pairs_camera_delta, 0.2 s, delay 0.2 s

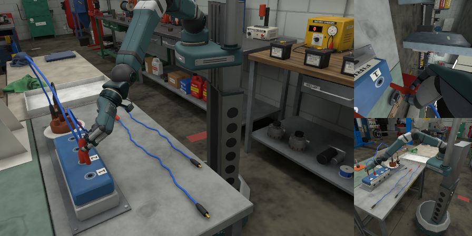R -255 75 736, -69 72 3, 37 40 -84, 5, tips 16 32 124, 16 59 125, 7 45 62. Base. Camera 1414, -5 -89 -45

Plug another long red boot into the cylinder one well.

position x=+0 y=+22 z=+9 rotation rx=+2.7 ry=-2.2 rz=+0.7 grip=-5 thumb thumb_x=-1 thumb_y=+12 thumb_z=-4 index index_x=+2 index_y=-11 index_z=-4 middle middle_x=+0 middle_y=+0 middle_z=+0 | base forward=+0 left=+0 turn_left=+0.0
